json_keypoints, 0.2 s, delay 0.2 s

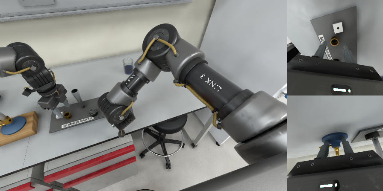R 548 -5 26, 71 6 -70, -9 100 0, 40. L 591 249 70, 0 0 -100, 92 -38 0, 51. Camera 126 -21 576, 65 -18 -73, -27 -96 0
{"right": {"points": [463.2, -12.4, 110.1, 550.7, -34.8, 25.4, 545.3, 25.5, 25.6]}, "left": {"points": [590.6, 248.9, 189.6, 623.9, 235.1, 69.7, 557.9, 262.5, 69.5]}}

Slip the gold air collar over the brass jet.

{"right": {"points": [464.4, -13.1, 108.2, 551.7, -35.7, 23.4, 546.3, 24.4, 23.4]}, "left": {"points": [590.7, 248.6, 174.8, 626.2, 243.3, 54.9, 555.5, 253.7, 54.8]}}
